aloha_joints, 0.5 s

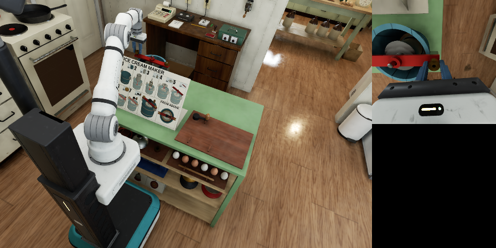R joints -21 52 52 0 76 -164, 719 257 997, 0 0 -100, -9 100 0, 29. Torso joints 484. Base. Camera -371 -485 1751, 65 20 -73, 41 -91 11
[-0.370, 0.905, 0.907, 0.003, 1.325, -2.862, 0.26, 0.484, 0.000, 0.000, 0.000]

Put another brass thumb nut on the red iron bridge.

[-0.372, 0.911, 0.922, -0.007, 1.303, -2.857, 0.00, 0.484, 0.000, 0.000, 0.000]
